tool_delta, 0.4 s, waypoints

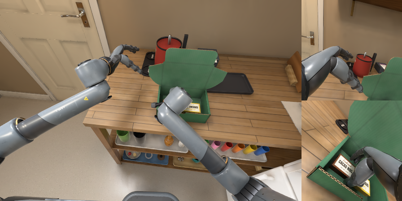R 117 554 410, 16 98 7, 10 -9 99, 67, tips 17 6 124, 27 89 125, 6 89 125, -13 40 67. L -59 369 506, 73 59 35, 22 28 -93, 94, tips 17 10 123, 28 -98 126, 6 -103 125, -13 -40 67. Base. Head 2 52. Camera 592, 0 79 61, 100 0 0

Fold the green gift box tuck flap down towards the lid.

R472497425486503512477t500513500i499487500m500486500r500500500 L537519500520495514471t500488501i498517499m500519500r500500500 B500500500
